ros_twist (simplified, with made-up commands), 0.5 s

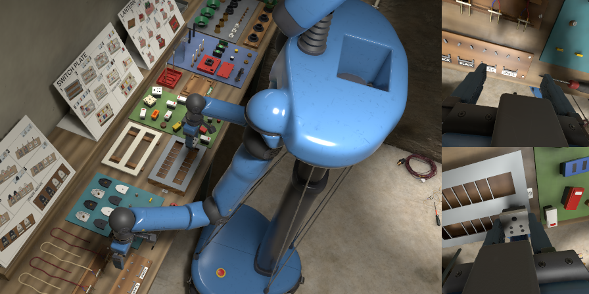R 361 -100 95, 0 -1 -100, -11 -99 1, 43. L 405 456 128, 0 0 -100, 0 -100 0, 94. Base. Camera 84 985 1508, 9 -61 -79, -95 -28 11

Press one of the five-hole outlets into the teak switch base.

right_twist: {linear: {x: -0.024, y: 0.058, z: -0.013}, angular: {x: 0.00, y: -0.01, z: 0.07}}
right_gripper: {position: 0.034}
left_twist: {linear: {x: 0.000, y: 0.000, z: 0.000}, angular: {x: 0.00, y: 0.00, z: 0.00}}
left_gripper: {position: 0.094}
cmd_vel: {linear: {x: 0.000, y: 0.000}, angular: {z: 0.000}}
